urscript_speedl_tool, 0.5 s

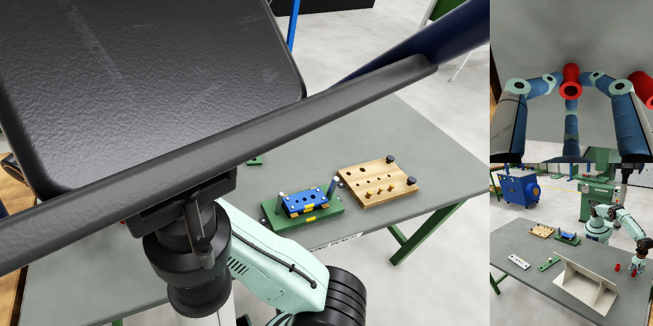R -463 706 419, -1 100 0, 100 1 0, 25, tips 0 -20 146, 17 10 146, -18 11 146. Base. Camera 759, 2 73 69, 100 -3 0

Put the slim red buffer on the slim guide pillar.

speedl(in_tool([0.004, 0.044, -0.104, 0.00, 0.00, -0.03]), a=5)
rq_move(238)
set_thumb([0.000, 0.000, 0.000])
set_index([0.000, 0.000, 0.000])
set_middle([0.000, 0.000, 0.000])
set_base([0.000, 0.000, 0.000])
